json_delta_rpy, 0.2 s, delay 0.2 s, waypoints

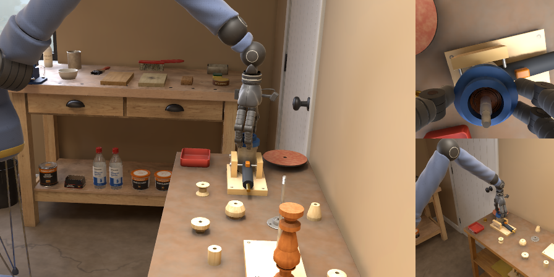R 489 -891 997, 0 0 -100, -94 -34 0, 66, tips 0 -45 176, 15 43 178, -15 43 178. Base. Camera -795 -1697 1504, 76 57 -32, 61 -79 4

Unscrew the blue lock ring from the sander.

{"arm": {"position": {"x": 0.0, "y": 0.5, "z": 3.1}, "rotation": {"roll": 0.2, "pitch": -0.5, "yaw": 23.7}, "grip": 0.34, "thumb": {"thumb_x": 0.0, "thumb_y": 28.5, "thumb_z": -6.9}, "index": {"index_x": 0.0, "index_y": -22.7, "index_z": -5.0}, "middle": {"middle_x": 0.0, "middle_y": -22.2, "middle_z": -4.6}}}
